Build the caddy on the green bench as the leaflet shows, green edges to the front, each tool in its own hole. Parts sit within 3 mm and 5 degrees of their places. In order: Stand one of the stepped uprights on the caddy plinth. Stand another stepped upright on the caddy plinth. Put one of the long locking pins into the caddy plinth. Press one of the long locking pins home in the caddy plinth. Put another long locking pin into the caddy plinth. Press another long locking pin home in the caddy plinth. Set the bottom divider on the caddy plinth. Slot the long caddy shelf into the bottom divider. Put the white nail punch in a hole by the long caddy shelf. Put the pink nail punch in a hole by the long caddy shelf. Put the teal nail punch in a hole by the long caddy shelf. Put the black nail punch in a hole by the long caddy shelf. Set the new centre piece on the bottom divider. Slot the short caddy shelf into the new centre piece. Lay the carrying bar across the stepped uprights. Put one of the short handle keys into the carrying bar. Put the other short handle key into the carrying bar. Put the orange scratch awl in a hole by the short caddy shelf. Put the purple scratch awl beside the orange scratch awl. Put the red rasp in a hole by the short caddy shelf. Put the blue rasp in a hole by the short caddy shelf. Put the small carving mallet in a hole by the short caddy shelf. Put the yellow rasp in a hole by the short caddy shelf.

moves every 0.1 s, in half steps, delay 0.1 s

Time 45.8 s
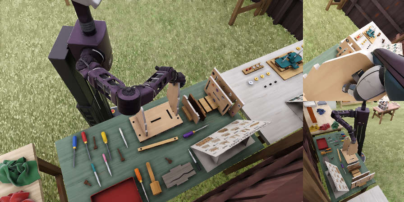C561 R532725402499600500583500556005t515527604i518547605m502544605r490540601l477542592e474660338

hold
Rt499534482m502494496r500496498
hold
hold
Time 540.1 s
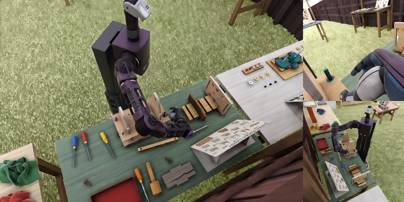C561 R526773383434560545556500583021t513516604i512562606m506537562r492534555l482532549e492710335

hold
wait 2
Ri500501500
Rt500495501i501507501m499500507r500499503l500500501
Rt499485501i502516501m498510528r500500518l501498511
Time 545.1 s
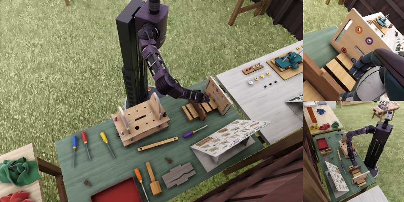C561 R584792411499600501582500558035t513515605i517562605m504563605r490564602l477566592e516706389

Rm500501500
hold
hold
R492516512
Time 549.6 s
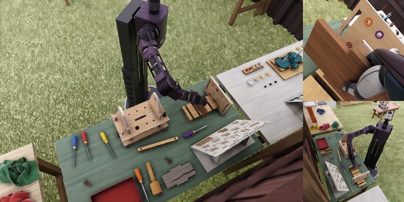C561 R581799413499600500579501561006t514529604i519548606m505546605r490543602l477542592e516711389

R455452522500468500500
R449448526500462500500
R445446529500460500500
R446446527500458500500
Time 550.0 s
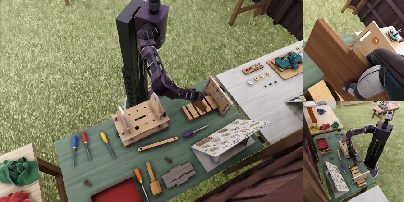C561 R572790417500600499564500577006t514529604i519548606m505546605r490543602l477542592e509705386

R445448529502458501500
R447450530502458501500
R447454530502458501500
R448456528502458501500
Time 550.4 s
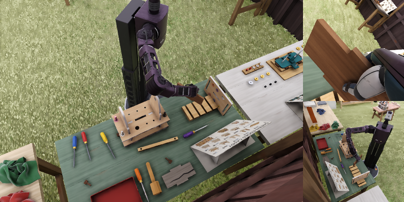C561 R560779423500600500536500593006t514529604i519548606m505546605r490543602l477542592e502701384

R448458528502460501500
R448460528502460501500
R448462528499458502500
R451464527499458502500t502536480i497477488m499490494
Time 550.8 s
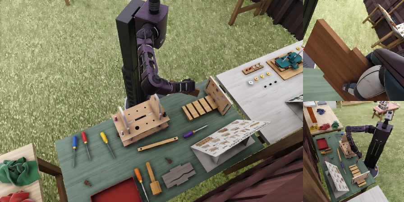C561 R551773428500600501512499599006t514529604i519548606m505546605r490543602l477542592e497698384

R451466527502458501500
R451468527502458501500
R451470527501458503500
R453470526501458503500
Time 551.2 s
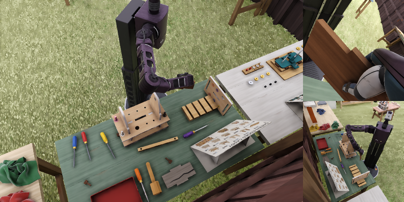C561 R541766432500600501483499599006t514528604i519548606m504546605r490543602l477542592e495696383

R455474527501460503500
R455476527500460500500
R456478525500458500500
R456478525501458503500
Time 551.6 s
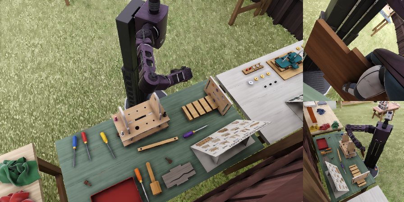C561 R532761437499600501456499590006t514528604i519548606m504546605r490543602l477542592e495694383

R459480524501460503500e516488504
R462482523501462503500e517484502
R467486521500466500500
R473488518500472500500t501536480m500491495
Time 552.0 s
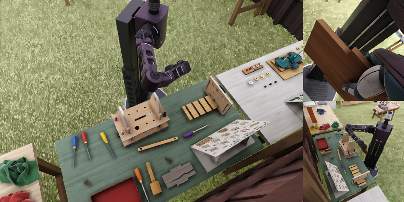C561 R524758441498600501434498575006t514528604i519548606m504546605r490543602l477542592e498691384

R485494513499484502500
hold
hold
hold
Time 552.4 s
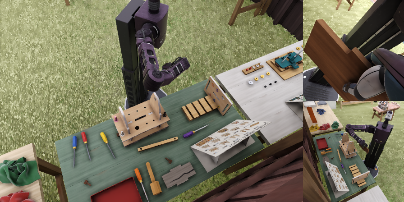C561 R522757443497600500428498570006t514528604i519548606m504546605r490543602l477542592e500691384

hold
hold
B496496504
B490490510
B484482517
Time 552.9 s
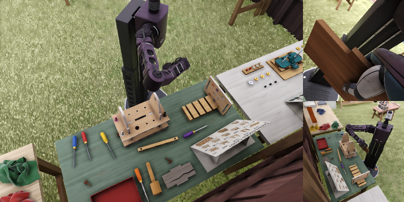C561 R522757443497600500428498569006t514528604i519548606m504546605r490543602l477542592e499691383

R491498500501500498500 B478475524
R494498499 B471469531
B466463536
B462457541
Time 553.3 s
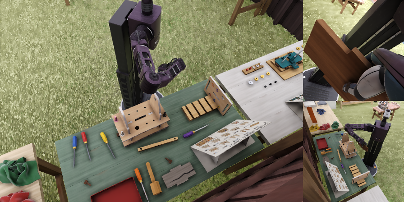C561 R512757439498600501423498563006t514528604i519548606m504546605r490543602l477542592e493691378

Rt501535481i497476488 B459454545
B456451548
B455449550
B455449550
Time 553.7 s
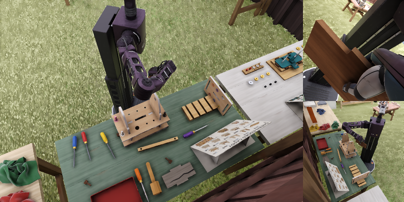C561 R496757431498600500415498552006t514528604i518547606m504546605r490543602l477542592e485691368

B455449549
B456450548
B459454545
B463458541
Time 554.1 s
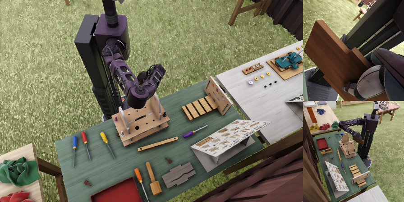C561 R478757419498600500407498538006t514528604i518547606m504546605r490543602l477542592e479691357

B467463536
B471469531
B477475525
B483482518
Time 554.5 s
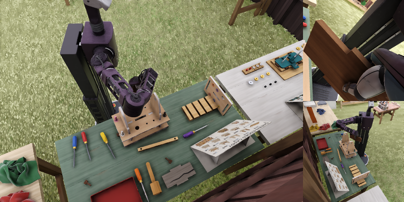C561 R469757411498600500404498528006t514528604i518547606m504546605r490543602l477542592e477691349

B490490510
hold
hold
hold
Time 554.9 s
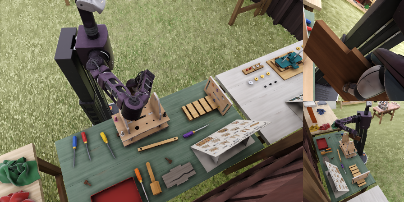C561 R467757409498600500404498527006t514528604i518547606m504546605r490543602l477542592e476691348

hold
Rt500535481i498476487m500492496
hold
hold
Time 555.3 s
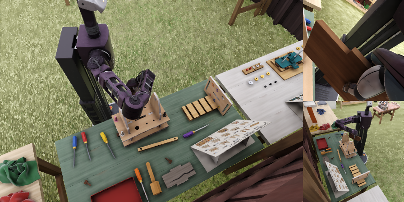C561 R468757409498600500404498527006t513528604i518547606m504546605r490543602l477542592e476691347

hold
R504518493
R507540481
R513560470
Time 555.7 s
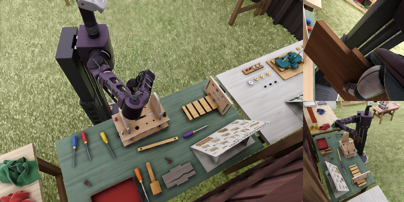C561 R468759408498600500404498527006t513528604i517547606m504546605r490543602l477542592e475693347

R514570467
R513564470
R509548478
R506526487
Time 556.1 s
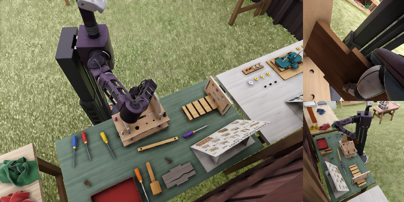C561 R471772402497600500404497527006t513528604i517547606m504546605r490543602l477542592e474699346

hold
R499500502
hold
hold
